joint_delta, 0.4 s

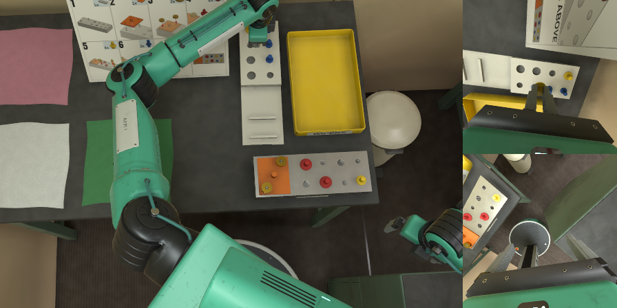R joints 76 56 -78 136 -95 96 -101, 398 -215 1094, 0 0 -100, 0 -100 0, 110. L joints 55 44 -51 76 63 -95 146, 676 391 972, 1 0 -100, 83 55 0, 12. Torso joints 758. Base. Camera 88 72 2221, 21 15 -97, 57 -82 0

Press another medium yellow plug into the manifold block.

L463502497636501467566488 B500500500
